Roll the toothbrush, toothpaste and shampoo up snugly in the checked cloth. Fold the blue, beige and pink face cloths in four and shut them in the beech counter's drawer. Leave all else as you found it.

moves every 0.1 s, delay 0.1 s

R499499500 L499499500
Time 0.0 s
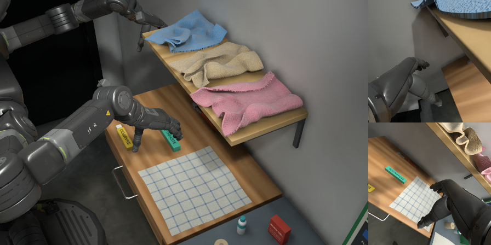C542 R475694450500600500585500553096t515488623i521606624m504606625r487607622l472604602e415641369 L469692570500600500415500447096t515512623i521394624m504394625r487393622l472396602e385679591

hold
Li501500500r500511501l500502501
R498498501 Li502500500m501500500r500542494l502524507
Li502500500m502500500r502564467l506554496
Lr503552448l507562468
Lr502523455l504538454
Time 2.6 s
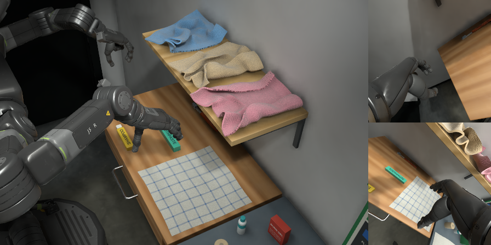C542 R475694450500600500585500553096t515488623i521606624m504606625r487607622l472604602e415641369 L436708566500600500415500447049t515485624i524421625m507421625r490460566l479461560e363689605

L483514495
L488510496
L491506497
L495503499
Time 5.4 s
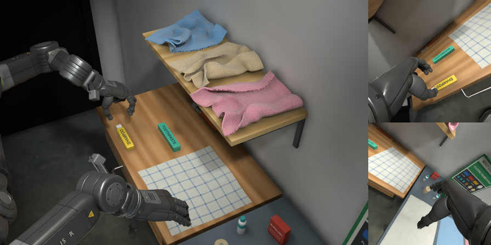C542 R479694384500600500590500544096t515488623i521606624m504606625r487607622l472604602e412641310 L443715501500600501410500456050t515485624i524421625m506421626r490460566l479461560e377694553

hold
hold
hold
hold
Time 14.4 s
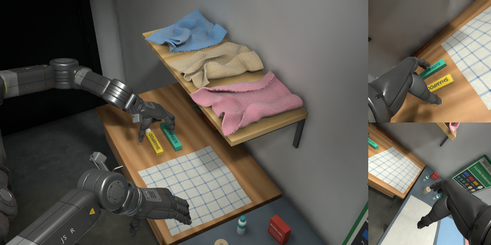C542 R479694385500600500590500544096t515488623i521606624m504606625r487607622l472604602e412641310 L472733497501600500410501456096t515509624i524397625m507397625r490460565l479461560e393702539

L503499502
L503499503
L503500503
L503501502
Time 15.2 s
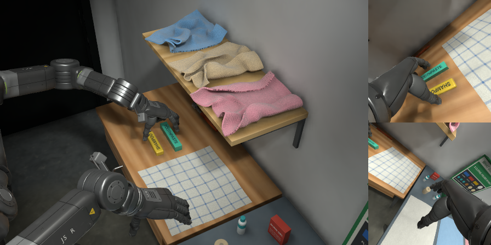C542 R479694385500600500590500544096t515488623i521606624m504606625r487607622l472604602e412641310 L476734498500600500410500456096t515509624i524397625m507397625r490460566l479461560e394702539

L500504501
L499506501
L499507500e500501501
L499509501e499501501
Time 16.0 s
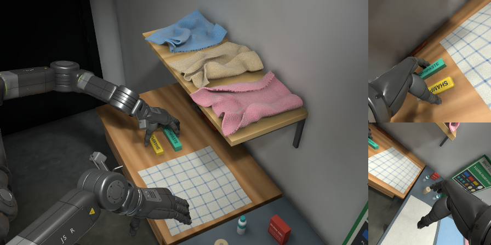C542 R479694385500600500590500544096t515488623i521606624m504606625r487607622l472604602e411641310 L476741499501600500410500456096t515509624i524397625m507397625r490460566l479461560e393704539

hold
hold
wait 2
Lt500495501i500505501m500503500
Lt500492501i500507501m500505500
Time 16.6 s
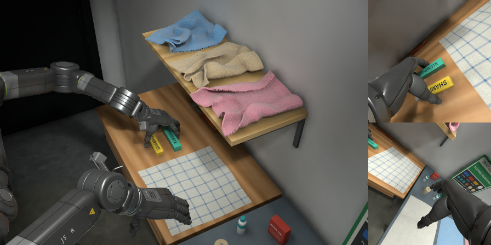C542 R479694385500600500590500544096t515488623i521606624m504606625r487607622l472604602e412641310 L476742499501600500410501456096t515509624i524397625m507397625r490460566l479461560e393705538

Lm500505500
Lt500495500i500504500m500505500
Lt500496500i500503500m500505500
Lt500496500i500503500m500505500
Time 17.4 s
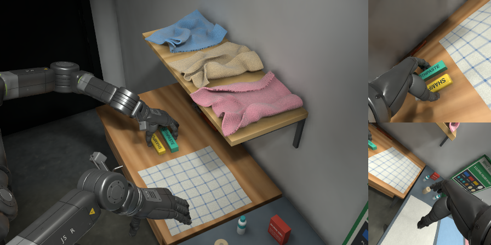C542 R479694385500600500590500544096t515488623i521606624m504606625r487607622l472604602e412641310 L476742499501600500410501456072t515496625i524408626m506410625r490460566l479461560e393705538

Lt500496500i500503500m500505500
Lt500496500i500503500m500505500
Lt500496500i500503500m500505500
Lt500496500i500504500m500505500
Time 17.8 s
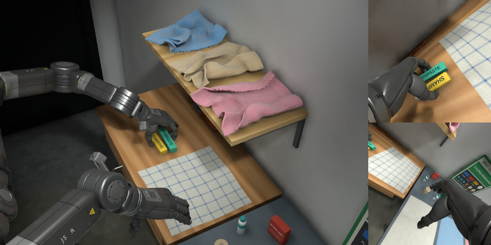C542 R479694385500600500590500544096t515488623i521606624m504606625r487607622l472604602e412641310 L476742499501600500410501456063t515492625i524412626m506415625r490460566l479461560e393705538

Lt500496500m500505500
Lt500496500i500504500m500505500
Lt500496500i500504500m500505500
Lt500496500i500504500m500502500
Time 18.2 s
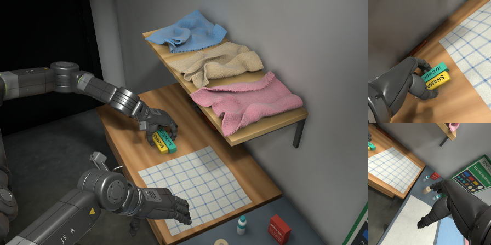C542 R479694385500600500590500544096t515488623i521606624m504606625r487607622l472604602e412641310 L476742499501600500410501456055t515488625i524416626m506421625r490460566l479461560e393705538

Lt500501500i500505500m500499500
Li500505500m500499500
Li500505500
Lt500497500i500501500m500502500
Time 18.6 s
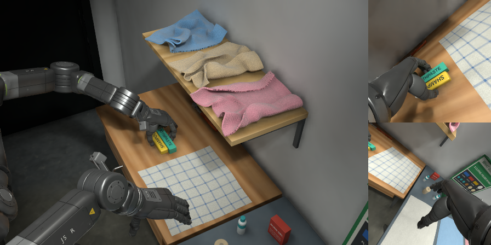C542 R479694385500600500590500544096t515488623i521606624m504606625r487607622l472604602e412641310 L476742499501600500410501456053t515489625i524421626m506420626r490460566l479461560e393705538

Lt500491499i499501499m500504499r500500499l500499498
Lt501487499i499503499m500506499r500500497l501500497
Lt501487499i499505499l501500497
Lt501488499i500507500m500507499r500500497l501500497
Lr500500497
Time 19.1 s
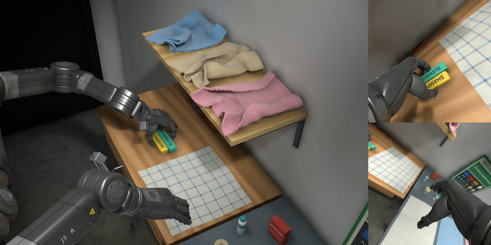C542 R479694385500600500590500544096t515488623i521606624m504606625r487607622l472604602e412641310 L476742499501600500410501456050t515486624i523421625m506422625r490460564l479461557e393705538

Li500507499r500500497l500500498
Lr500500497l500500498
Lr500500497l500500498
Ll500499498
Lr500499498l500499498
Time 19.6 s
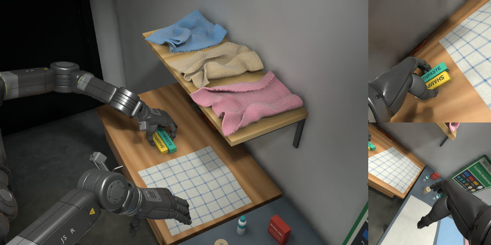C542 R479694385500600500590500544096t515488623i521606624m504606625r487607622l472604602e412641310 L476742499501600500410501456049t515486625i524422625m507422626r490460559l479461554e393705538

Lr500499498
Ll500499499
Lr499499499l500499499
Lr499499499l500499499
Lr499499499l500499499
Lr500499499
Lr500499499
hold
Lr500499500
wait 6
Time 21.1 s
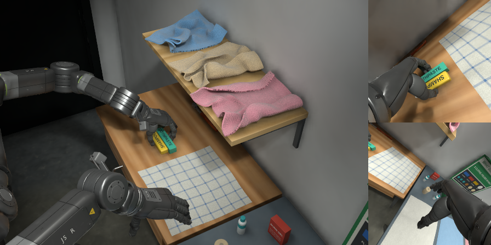C542 R479694385500600500590500544096t515488623i521606624m504606625r487607622l472604602e412641310 L476742499501600500410501456049t515486625i524422625m506422625r490457556l478458551e393705538

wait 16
Lm499506498
hold
hold
Li499506500m500506499
hold
hold
hold
hold
L499497499
L500494498
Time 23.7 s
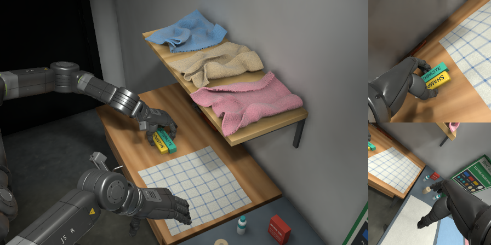C542 R479694385500600500590500544096t515488623i521606624m504606625r487607622l472604602e412641310 L476742499501600500410501456049t515486625i524422626m506422625r490457556l478458551e393705538

L501490496
L502488495500499501500
L503490492
L505492489
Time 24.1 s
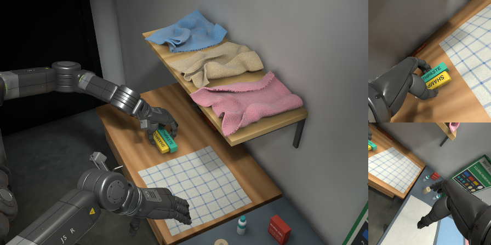C542 R479694385500600500590500544096t515488623i521606624m504606625r487607622l472604602e411641310 L477738497500600500411500455049t515486625i524422626m506422625r490457556l478458551e395704537

L506493486t500488498
L507494483
L507496481
L507497480
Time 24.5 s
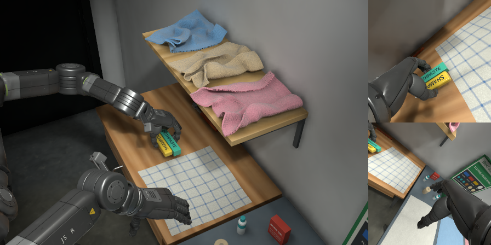C542 R479694385500600500590500544096t515488623i521606624m504606625r487607622l472604602e411641310 L480736490499600500411500455049t515486624i524422626m506422625r490457556l478458551e399703533

L507497479500501499500i500506499
L508497478e513496484
L508497478e514495483
L508497478e513496482
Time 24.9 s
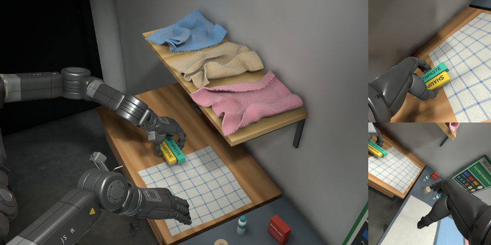C542 R479694385500600500590500544096t515488623i521606624m504606625r487607622l472604602e411641310 L484736481500600500410500456049t515487624i524422625m506422625r490457556l478458551e405702526

L508498478
L508498479
L508499479
L508499479
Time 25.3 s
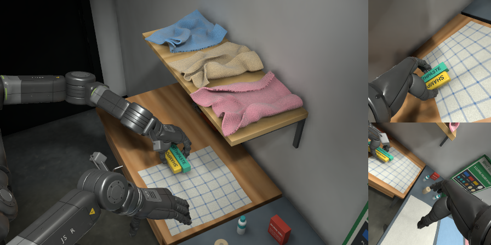C542 R479694385500600500590500544096t515488623i521606624m504606625r487607622l472604602e411641310 L488735471500600500410500456049t515487624i524422625m506422625r490457556l478458551e410701518

L509500477499501500500
L509500477e511490481
L508500478e512484483
L508499479t501488499e511483483
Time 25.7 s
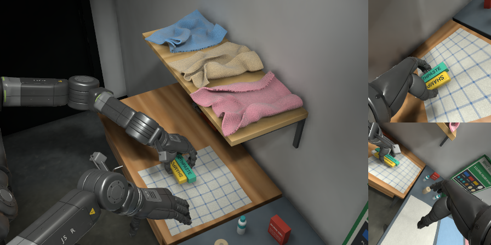C542 R479694385500600500590500544096t515488623i521606624m504606625r487607622l472604602e412641310 L492736462500600499410499456049t515487624i524422625m506422625r490457556l478458551e414699509

L508501481e510484482
L508501482e508485482
L506502484e507487483
L506502487e505492484
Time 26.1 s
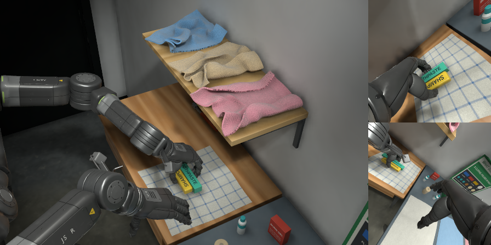C542 R479694385500600500590500544096t515488623i521606624m504606625r487607622l472604602e411641310 L496737453500600499410499456049t515487624i524422625m506422625r490457556l478458551e419692502

L505504491
L503506494t501487499
L501507496
L500504498
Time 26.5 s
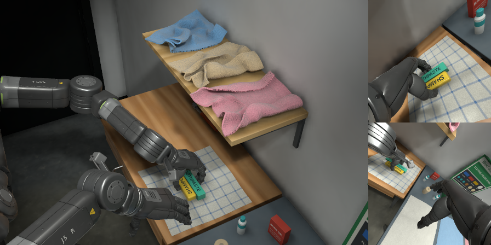C542 R479694385500600500590500544096t515488623i521606624m504606625r487607622l472604602e412641310 L498740449500600499410499456049t515487624i524422625m506422625r490457556l478458551e420691497

hold
hold
L499499501
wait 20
Lt502487498
hold
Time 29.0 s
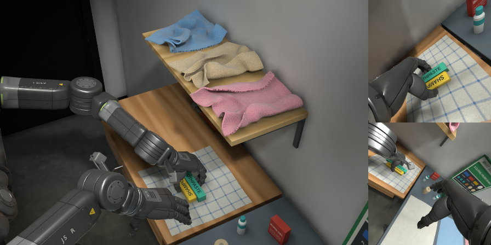C542 R479694385500600500590500544096t515488623i521606624m504606625r487607622l472604602e412641310 L498741449500600499410499456049t515487624i524422625m506422625r490457556l478458551e420692496

hold
Lt501488499i499506499
Lt500488499
hold
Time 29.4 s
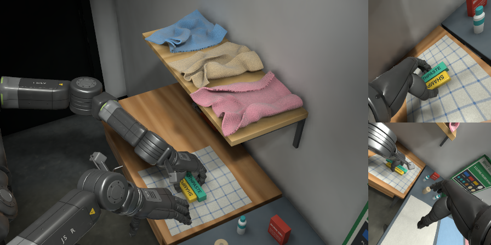C542 R479694385500600500590500544096t515488623i521606624m504606625r487607622l472604602e412641310 L498741449500600499410499456049t516486624i524422625m506422625r490457556l478458551e420692496

hold
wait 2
L498499500
hold
L499500501
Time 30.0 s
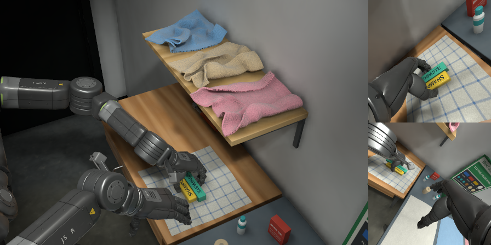C542 R479694385500600500590500544096t515488623i521606624m504606625r487607622l472604602e412641310 L498741449500600499410499456049t516487624i524422625m506423625r490457556l478458551e420692496

L499500501
hold
hold
Lt500487499
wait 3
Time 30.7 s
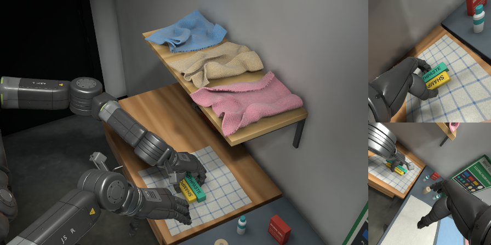C542 R479694385500600500590500544096t515488623i521606624m504606625r487607622l472604602e412641310 L498742449500600499410499456049t515487625i524422625m506423625r490457556l478458551e420692496

Lm500506498
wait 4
Lm500506499
Lt500494500i500503500m500503500
Lt501500500i500501500m500501500
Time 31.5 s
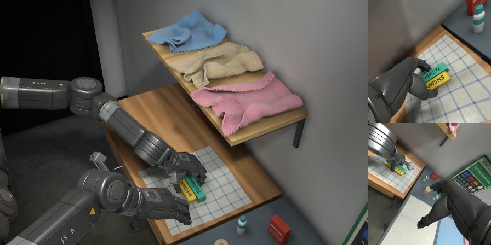C542 R479694385500600500590500544096t515488623i521606624m504606625r487607622l472604602e412641310 L498742449500600499410499456049t515487625i524422625m506423625r490457556l478458551e420692496

Lt500501500i500499500m500499500
Lt500501500i500498500m500498500
Lt500501500i500497500m500497500
Lt500502500i500497500m500497500
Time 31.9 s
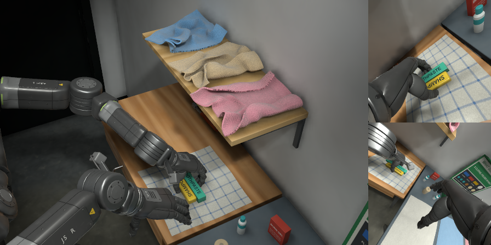C542 R479694385500600500590500544096t515488623i521606624m504606625r487607622l472604602e412641310 L498742449500600499410499456054t515489625i524420625m506420625r490457556l478458551e420692496

L499498500t500503500i500496500m500497500
Lt500502500m500497500r500500503l500501501
Lr500501504l501502505
Lm500498500r500504505l500502504
Lr500502505l501502504
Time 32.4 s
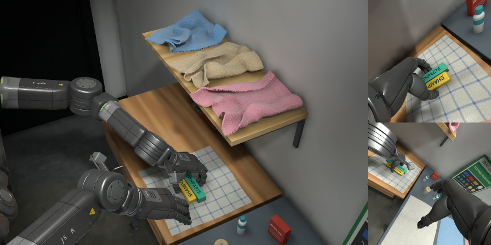C542 R479694385500600500590500544096t515488623i521606624m504606625r487607622l472604602e412641310 L498741449500600499410499456060t515491625i524416625m506417625r490457558l478459552e420692496

Lt500499500r500500504l500501505
Lr500499503
Lr500500502
Lr500500502
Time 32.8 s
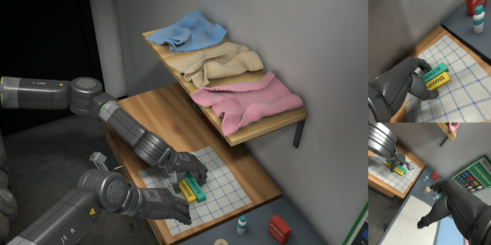C542 R479694385500600500590500544096t515488623i521606624m504606625r487607622l472604602e412641310 L498741449500600499410499456060t515491625i524416625m506416625r490459564l478461558e420692496

L498495501r500501501
L498490501r500501501
L498484502l501500500
L498479502e502486503
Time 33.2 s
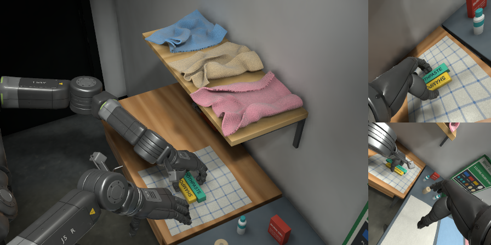C542 R479694385500600500590500544096t515488623i521606624m504606625r487607622l472604602e412641310 L498739449500600499410500456060t515491625i524416625m506416625r490460566l478461559e420691496

L497479506e502480507
L497485513501500500500e500483511
L497491521e497491517
L496494529e494497522
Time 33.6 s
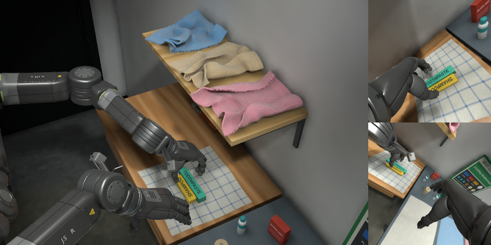C542 R479694385500600500590500544096t515488623i521606624m504606625r487607622l472604602e412641310 L497732453500600500410500457060t515491625i524416625m506416625r490460566l479461559e420685500

L496496530e493499523
L496497523
L497499514
hold
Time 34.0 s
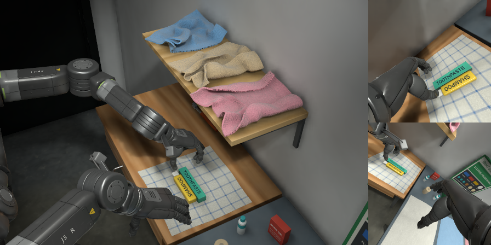C542 R479694386500600500590500544096t515488623i521606624m504606625r487607622l472604602e412641310 L496731464500600500410500457060t515491625i524416625m506416625r490460566l479461559e418684509

L499499502
hold
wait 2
L499499503t500498500i500503500m500503500
L500499506500499499500t500493500i500508500m500508500
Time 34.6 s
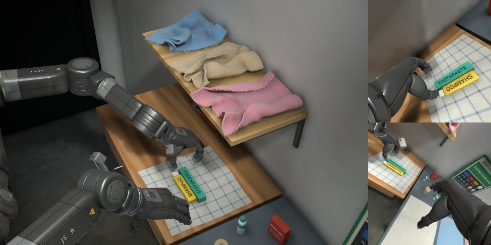C542 R479694385500600500590500544096t515488623i521606624m504606625r487607622l472604602e412641310 L496731464500600500410500457060t515491625i524416625m506416625r490460566l479461559e417684510

L501500511t500489500i500512500m500512500
L502501516500499500500t500489500i500512500m500512500
L503502522500498500500t500490500i500505500m500505500
L503502526500498500500t500497500i500504500m500505500
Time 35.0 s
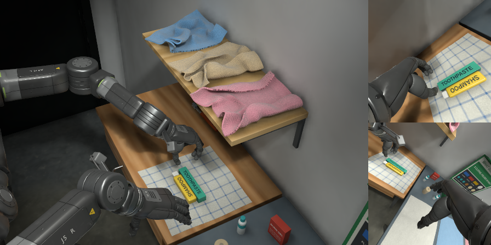C542 R479694385500600500590500544096t515488623i521606624m504606625r487607622l472604602e412641310 L497732469500600500410500455039t515481625i524427625m506427625r490460566l479461559e416685513

L504502527500498500500t500496500
L504501527t500497499i500503499m500503499
L505502526500499500500t500498500i500501500m500501500
L505502527500499499500e496498509
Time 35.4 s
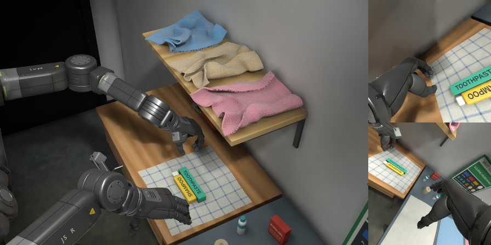C542 R479694385500600500590500544096t515488623i521606624m504606625r487607622l472604602e411641310 L499733480500600500412500453029t515476625i524431625m506432625r490460566l479461559e414686517

L505502526500498499500
L506501527
L506502526500499500500
L506501526
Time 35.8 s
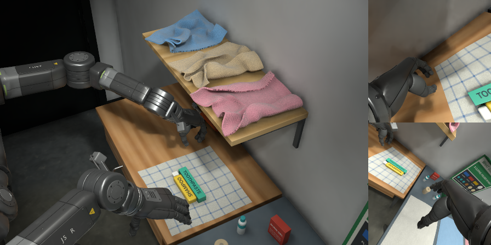C542 R479694385500600500590500544096t515488623i521606624m504606625r487607622l472604602e411641310 L502734491500600500413500451028t515475625i524432625m506432625r490460566l479461559e412685521

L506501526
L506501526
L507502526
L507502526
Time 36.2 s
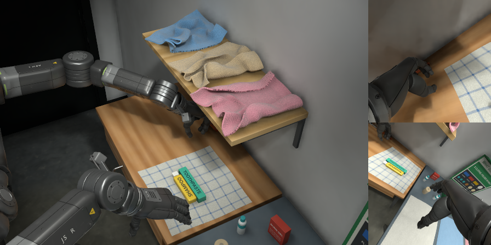C542 R479694385500600500590500544096t515488623i521606624m504606625r487607622l472604602e411641310 L505735502500600500413500451028t515475625i524432625m506432625r490460566l479461559e411686523

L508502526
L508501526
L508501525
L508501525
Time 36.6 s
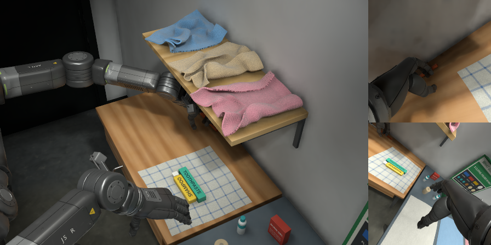C542 R479694385500600500590500544096t515488623i521606624m504606625r487607622l472604602e411641310 L509737513500600500413500451028t515475625i524432625m506432625r490460566l479461559e411687523

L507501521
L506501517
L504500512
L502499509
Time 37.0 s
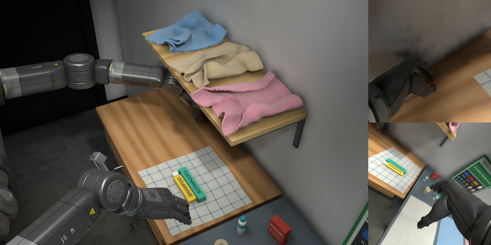C542 R479694385500600500590500544096t515488623i521606624m504606625r487607622l472604602e411641310 L513738522500600500413500451028t515475625i524432625m506432625r490460566l479461559e412687521

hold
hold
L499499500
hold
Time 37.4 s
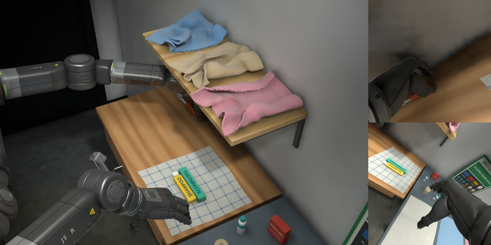C542 R479694385500600500590500544096t515488623i521606624m504606625r487607622l472604602e411641310 L514738524500600500413500451028t515475625i524432625m506432625r490460566l479461559e413687520

Lt500501500i500499500m500498500
L498499502
L496499504
L493498507i500499500
L491498510
L489499513e492498514
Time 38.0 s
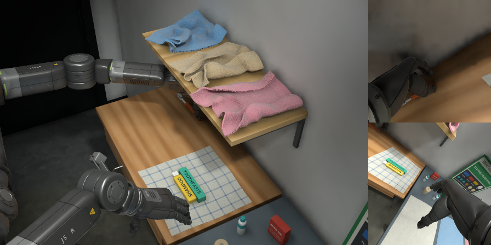C542 R479694385500600500590500544096t515488623i521606624m504606625r487607622l472604602e411641310 L513738526500600500413501451031t515476625i524431625m506430625r490460566l479461559e412687522

L488500514e491498516
L488499515
L487499515
L488498514
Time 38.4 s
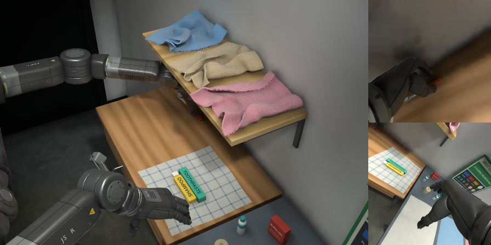C542 R479694385500600500590500544096t515488623i521606624m504606625r487607622l472604602e411641310 L508738532500600500413501451031t515476625i524430625m506430625r490460566l479461559e407687529

L489500514
L489502514
L489504514
L492507510
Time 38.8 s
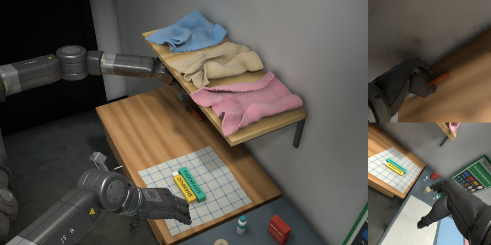C542 R479694385500600500590500544096t515488623i521606624m504606625r487607622l472604602e411641310 L504738537500600500413501451031t515476625i524430625m506430625r490460566l479461559e403687534

L496508505
L499507501
L499505500
L499502500
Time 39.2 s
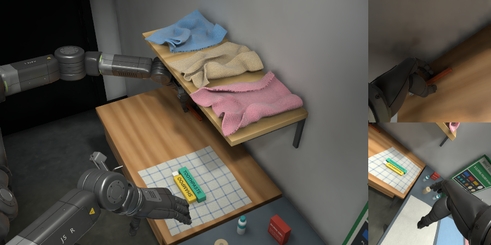C542 R479694385500600500590500544096t515488623i521606624m504606625r487607622l472604602e411641310 L502742540500600500413501451031t515476625i524430625m506430625r490460566l479461559e401689536

hold
hold
Lt499496500i500503500m500503500
Lt499494500i500505500m500505500
Li500505500m500505500
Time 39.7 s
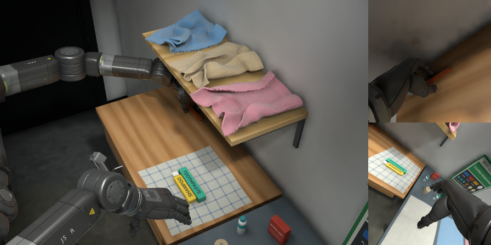C542 R479694385500600500590500544096t515488623i521606624m504606625r487607622l472604602e411641310 L502742540500600500413500451030t515476625i524431625m506430625r490460566l479461559e401690536

Lt500493500i500505500m500505500
Lt500493499i500505500m500505500
L499501501500500500500t500493499i500505500m500505500
Lt500493499i500506500m500505500
